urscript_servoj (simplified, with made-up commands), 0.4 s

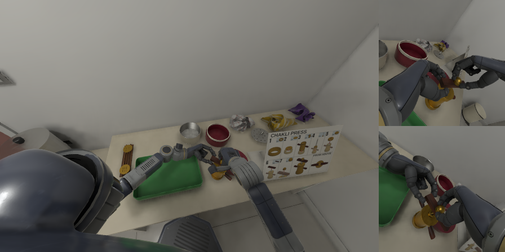R joints 51 19 -91 113 1 -73 26, 425 -29 173, 10 4 -99, 93 35 11, 19, tips 16 31 124, 24 64 125, 6 66 125, -10 40 62, -20 39 56. L joints 85 24 -107 83 108 -42 -16, 434 26 152, -15 -94 -30, -99 16 0, 28, tips 15 -26 125, 24 -68 125, 6 -69 125, -10 -40 66, -21 -39 60. Torso joints 702. Base. Head 20 49. Camera 106 28 760, 62 23 -75, 35 -94 0
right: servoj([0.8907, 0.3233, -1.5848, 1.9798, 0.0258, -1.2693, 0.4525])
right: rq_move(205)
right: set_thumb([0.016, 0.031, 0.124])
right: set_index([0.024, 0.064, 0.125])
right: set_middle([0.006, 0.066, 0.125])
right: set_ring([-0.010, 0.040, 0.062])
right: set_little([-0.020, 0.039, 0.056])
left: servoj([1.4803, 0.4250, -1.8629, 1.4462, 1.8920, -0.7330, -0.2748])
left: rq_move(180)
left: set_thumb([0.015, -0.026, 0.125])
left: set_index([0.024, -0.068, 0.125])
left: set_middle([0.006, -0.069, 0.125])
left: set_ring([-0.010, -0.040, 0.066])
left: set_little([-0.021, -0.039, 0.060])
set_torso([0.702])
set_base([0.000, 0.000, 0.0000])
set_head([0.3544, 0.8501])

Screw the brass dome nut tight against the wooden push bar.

right: servoj([0.8937, 0.2800, -1.5971, 1.9703, -0.0549, -1.2772, 0.5006])
right: rq_move(244)
right: set_thumb([0.017, 0.056, 0.114])
right: set_index([0.021, 0.051, 0.121])
right: set_middle([0.006, 0.049, 0.119])
right: set_ring([-0.010, 0.040, 0.058])
right: set_little([-0.020, 0.039, 0.053])
left: servoj([1.4784, 0.4248, -1.8610, 1.4450, 1.8922, -0.7337, -0.2750])
left: rq_move(182)
set_base([0.000, 0.000, 0.0002])
